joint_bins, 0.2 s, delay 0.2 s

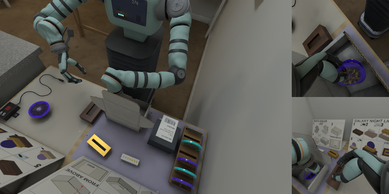R joints 50 44 -32 115 81 -79 101, 490 -44 207, -16 70 -70, 98 5 -17, 28, tips 12 19 104, 18 59 106, 3 60 105. L joints 56 31 -47 93 89 -129 24, 490 155 55, 2 71 -70, -27 68 68, 14, tips 12 -26 105, 21 -50 106, 3 -53 105. Torso joints 249. Base. Camera 792 312 704, -54 -11 -84, -36 93 10

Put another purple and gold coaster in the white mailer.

128 128 128 128 128 128 128 88 128 128 128 128 128 128 128 128 128 122 136 145 148 135 133 133 93 128 128 128 126 129 128 128 128 128 128 128 128 128
